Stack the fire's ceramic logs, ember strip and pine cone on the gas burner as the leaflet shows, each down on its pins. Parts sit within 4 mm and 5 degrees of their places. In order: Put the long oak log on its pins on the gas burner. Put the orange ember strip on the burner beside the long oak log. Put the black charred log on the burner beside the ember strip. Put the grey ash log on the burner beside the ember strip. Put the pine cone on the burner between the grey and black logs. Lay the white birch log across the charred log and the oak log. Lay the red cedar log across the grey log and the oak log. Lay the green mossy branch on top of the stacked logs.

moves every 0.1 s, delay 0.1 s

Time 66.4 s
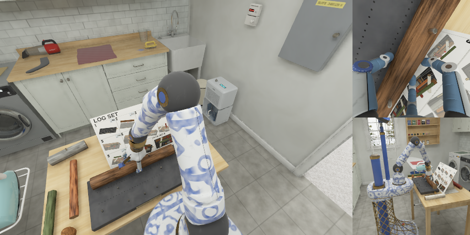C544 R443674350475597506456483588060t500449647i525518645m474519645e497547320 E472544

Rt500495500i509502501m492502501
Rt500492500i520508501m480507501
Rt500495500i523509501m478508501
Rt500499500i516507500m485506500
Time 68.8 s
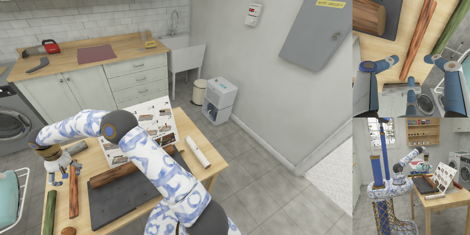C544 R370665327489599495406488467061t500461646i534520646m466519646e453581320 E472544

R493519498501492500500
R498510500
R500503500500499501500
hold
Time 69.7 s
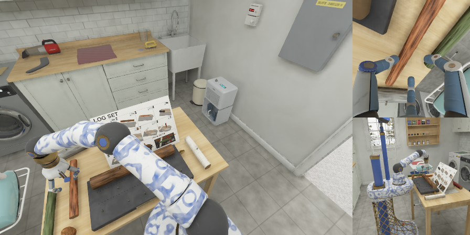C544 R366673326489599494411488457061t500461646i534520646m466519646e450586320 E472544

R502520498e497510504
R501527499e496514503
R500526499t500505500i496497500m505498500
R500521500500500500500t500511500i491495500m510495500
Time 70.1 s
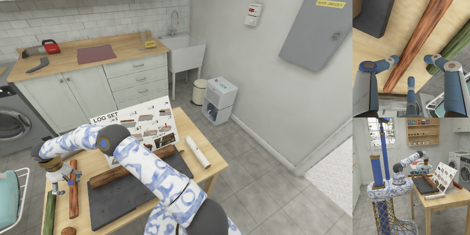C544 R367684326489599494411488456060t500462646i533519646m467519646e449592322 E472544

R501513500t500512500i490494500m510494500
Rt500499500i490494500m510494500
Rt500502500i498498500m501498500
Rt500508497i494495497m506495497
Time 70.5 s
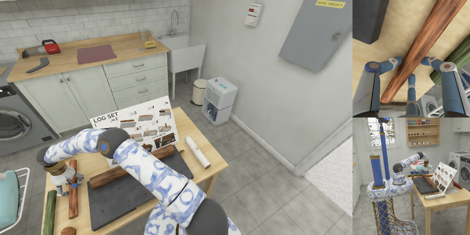C544 R367687326489599494411488456044t500467647i525515647m476515647e449594322 E472544

Rt500515495i489493494m511492494
R500500500t500517494i485490492m515490492
hold
Rt500517494m510490494
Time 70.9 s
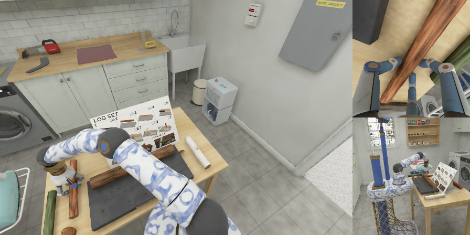C544 R367687326489599494411488456033t500469646i516514643m484514643e449594322 E472544

Ri493491496m508490496
hold
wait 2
R500487500
R500475500
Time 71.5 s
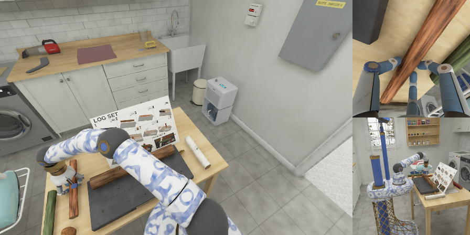C544 R367685326489599494411488456032t500469646i515514643m486514643e449593322 E472544

R500470500
R501472500
R500483500
R500494500
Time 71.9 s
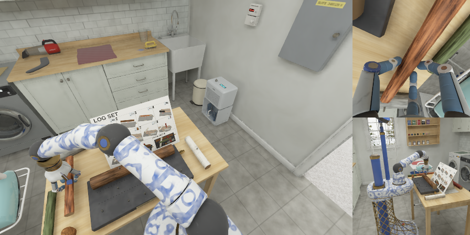C544 R367675326489599495411488456032t500469646i515514643m486514643e451587321 E472544

hold
hold
R504493497500503500500
R508485494500506499500
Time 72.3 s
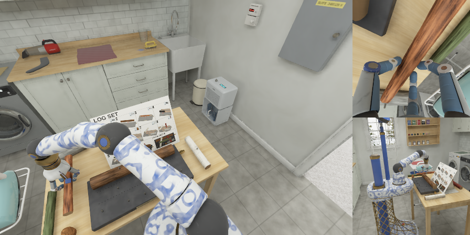C544 R367674325489599494411488457032t500469646i515514643m486514643e451586321 E472544

R515476491500510499500
R523470488499515498500
R533467486499519498500
R542469486500523498500
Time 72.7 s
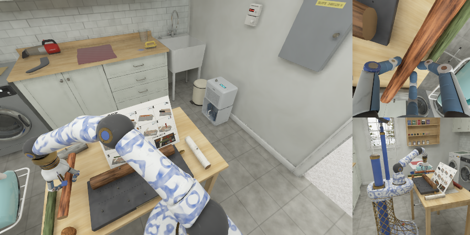C544 R375664321490599496404489474032t500469646i515514643m486514643e459570318 E472544

R549474489499526497500
R553481492499527497500
R556489496499527497500e537464485
R558495499499528498500e536469484
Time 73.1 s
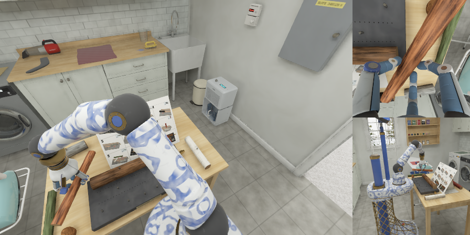C544 R400654317492600500402492518032t500469646i515514643m486514643e475551311 E472544

R558501503500529498500e532474482
R557506507500529498500
R555510510500528498500
R553514514500527498500
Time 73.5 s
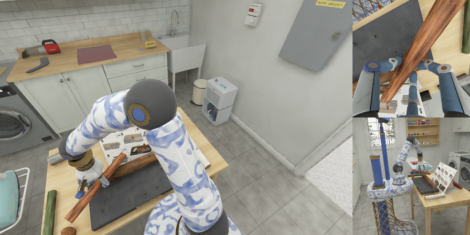C544 R422656319494600503416493553032t500469646i515514643m486514643e488541303 E472544

R551518518501526498500
R547520521501524499500
R540520523501521500500
R531519523501517500500
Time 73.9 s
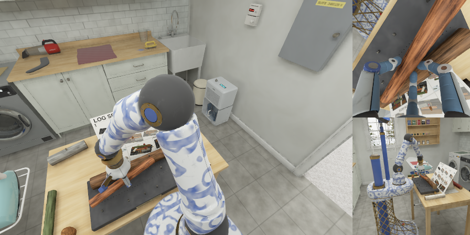C544 R443664327496600506442493581032t500469646i515514643m486514643e493539303 E472544

R520515519501512499500
R512509514500507499500
R505504507500503500500
hold
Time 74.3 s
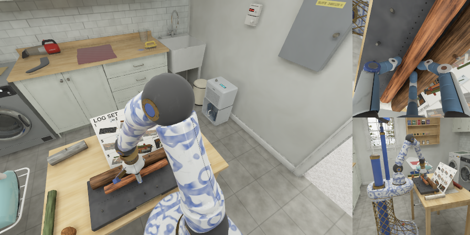C544 R451670334497600507455493589032t500469646i515514643m486514643e492541306 E472544

R500499500
R500499500
R500500500
R500503500500500499500
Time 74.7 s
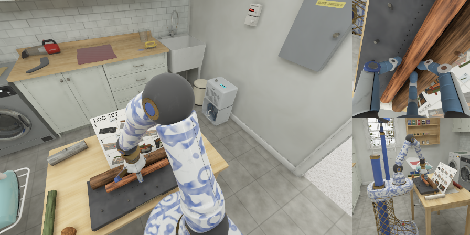C544 R451670334497600507456492589032t500469646i515514643m486514643e492541306 E472544

R500505501
R500507501500500499500
R500507501500500499500
R500506500
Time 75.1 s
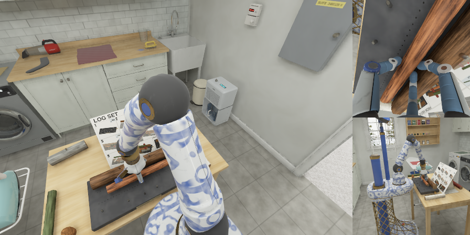C544 R451674335499600507456493589032t500469646i515514643m486514643e490542308 E472544

R500506500
R500507500
R500507500
R500507501
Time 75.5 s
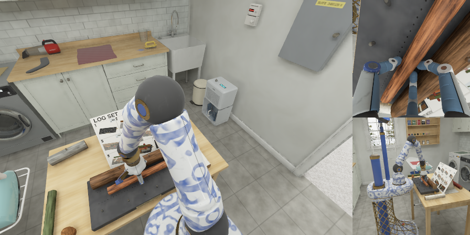C544 R451676335499600507455493589031t500469646i515514643m486514643e487544310 E472544

R500506500
R500503500
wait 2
Rt500509498i497496499m503495498
Rt500501500i499500500m501500500
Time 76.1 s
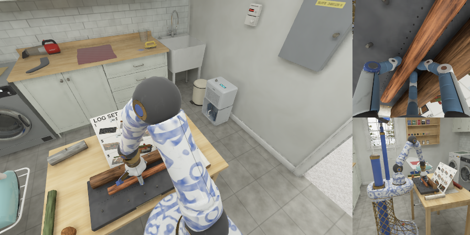C544 R451678335499600507455493589031t500468647i514514642m486514643e486545310 E472544

R500502501t500499500i501500500m499500500
Rt500499499i502501500m498501500
Rt500498499i503501500m497501500
Rt500498500i504502501m496501501
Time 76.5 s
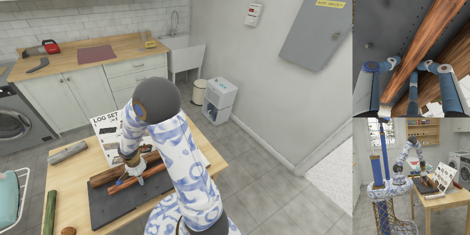C544 R451678335499600507455493589035t500465646i515514642m485515643e486545311 E472544

Rt500497500i506503501m495502501
Rt500496500i506504501m495503501
Ri506504501m496503500
Ri505504501m496503500
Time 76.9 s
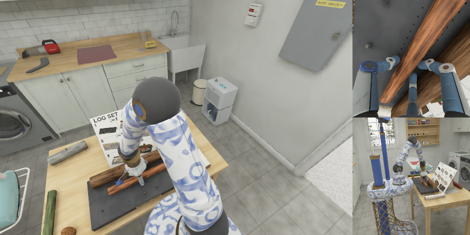C544 R451678335499600507455493589042t500463646i519515642m481516643e486545311 E472544

Rt500498501
Rt500498501i504504501
Rm499502501
Ri503504501
Rm500502501
Ri502505502
Rt500498501
Ri501505501m500502500
Rm501502500
R499496501i500505500
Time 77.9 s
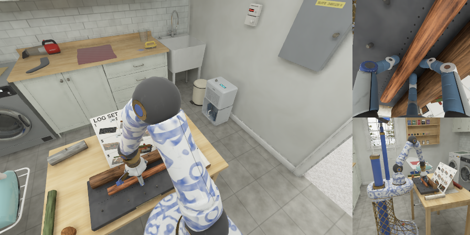C544 R451678335499600507455493589044t500463647i521516644m480517644e486545311 E472544

R499489501i499505500
R500478501t500501500m501502500
R500467501t500504499
R500459501i503500501m496500501
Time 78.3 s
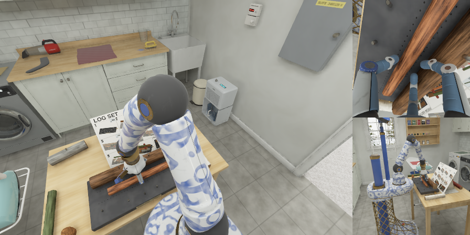C544 R451667335499600507455493589045t500464647i520521644m481519644e492540305 E472544

R500455500i507497502m492499502
R500454500t500501500i508497502m491499502
R500454500i507498502m493499502
R500454500m495500501
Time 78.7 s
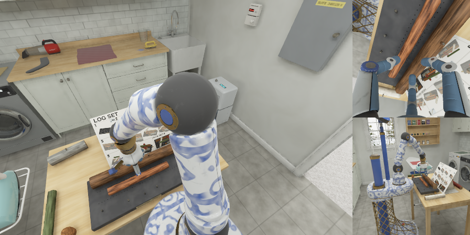C544 R451649335499600508456493589050t500465646i527518646m473518646e501534293 E472544

R501454500i503500501
R501454500
R500454501
R500455501
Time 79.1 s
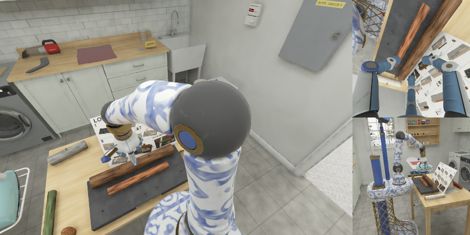C544 R451629335499600507455493589053t500465646i530517647m470518646e507532282 E472544

R501457500
R501464500
R500474500
R499485501
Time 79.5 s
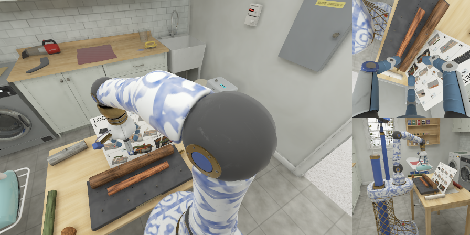C544 R451613335499600507455493589053t500465646i530518647m470518646e509531277 E472544

R500494500
R501499500
hold
hold
hold
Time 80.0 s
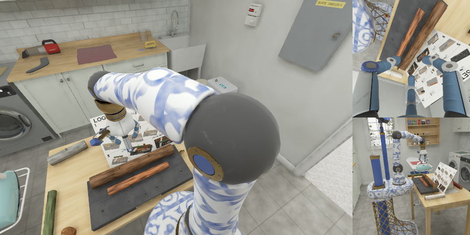C544 R451612335499600507455493589053t500465646i530518647m470518646e509531276 E472544

B499497502
B497493506
B495489509
B494486511
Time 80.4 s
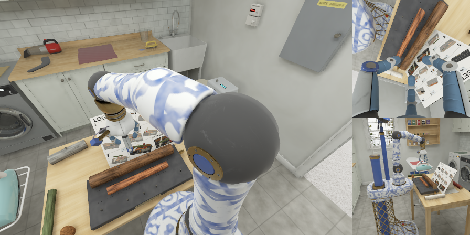C544 R451612335499600507455493589053t500465646i530518647m470518646e509531276 E472544

B493482513
B491479516
B489476518
B489473521
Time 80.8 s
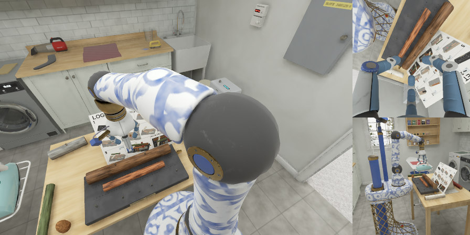C544 R451612335499600507455493589053t500465646i530518647m470518646e509531276 E472544

B488469523
B487466525
B485464527
B484462529
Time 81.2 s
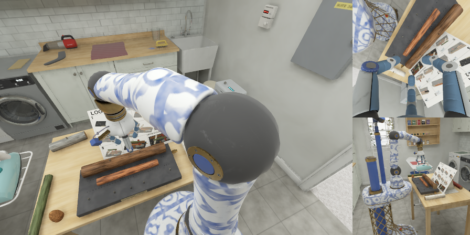C544 R451612335499600507455493589053t500465646i530518647m470518646e507531277 E472544

B484460531
B483457532
B482455533
B482454535
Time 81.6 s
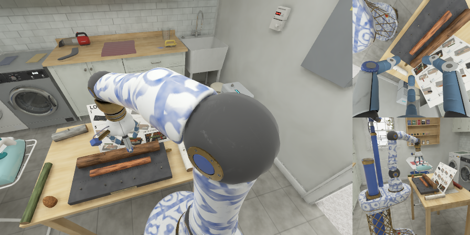C544 R451612335499600507455493589053t500465646i530518647m470518646e507531277 E472544

R500499500 B482453536
B481452536
B481451536
B481451537
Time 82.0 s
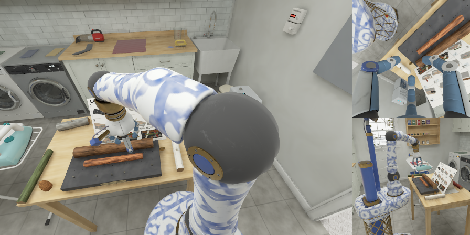C544 R451612335499600507455493589053t500465646i530518647m470518646e509531277 E472544

B480451538
B480450538
B481450537
B481451536
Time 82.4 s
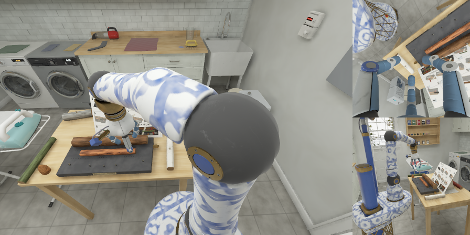C544 R451612335499600507455493589053t500465646i530518647m470518646e506531276 E472544

B481453536
B482454535
B482455534
B483456533
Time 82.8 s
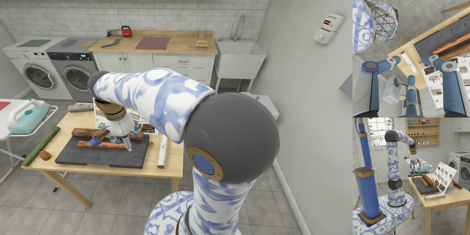C544 R451612335499600507455493589053t500465646i530518647m470518646e507531276 E472544

B483458531
B484461530
B485464528
B486466526
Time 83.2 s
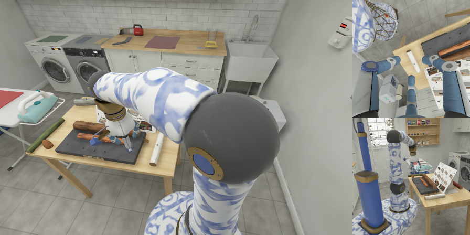C544 R451612335499600507455493589053t500465646i530518647m470518646e509531277 E472544

B487468524
B489471522
B490474519
B491478517
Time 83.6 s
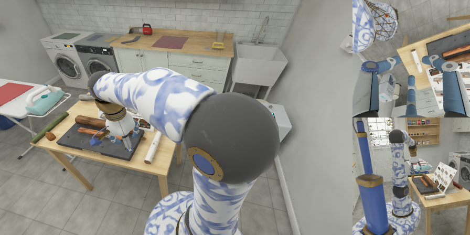C544 R451612335499600507455493589053t500465646i530518647m470518646e508531276 E472544

B492482514
B493485512
B495488509
B497491506
